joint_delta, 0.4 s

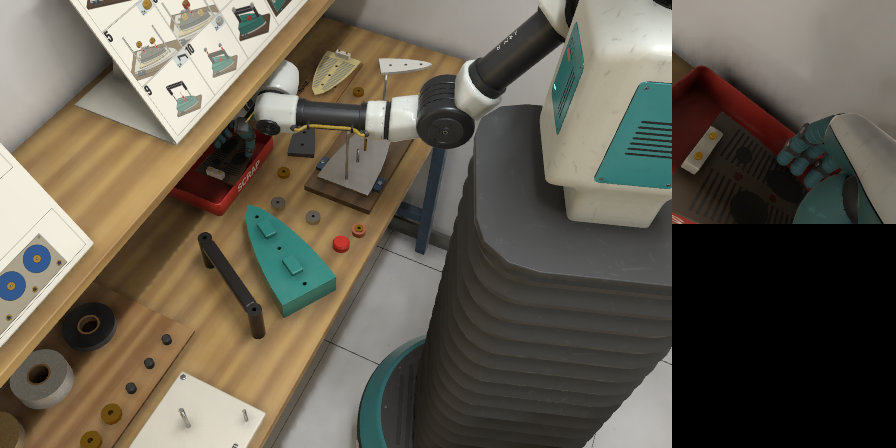R joints 26 2 62 -11 -53 22, 593 -274 65, 1 0 -100, 95 -31 1, 55, tips 15 14 124, 21 84 126, 4 83 125, -13 77 121, -28 79 109. Torso joints 457. Base. Camera 277 642 1035, 7 -61 -79, -99 -12 1

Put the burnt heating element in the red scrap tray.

R572484375463549534485t502523496i500486499m500491498r500500500l500500500 B500500500
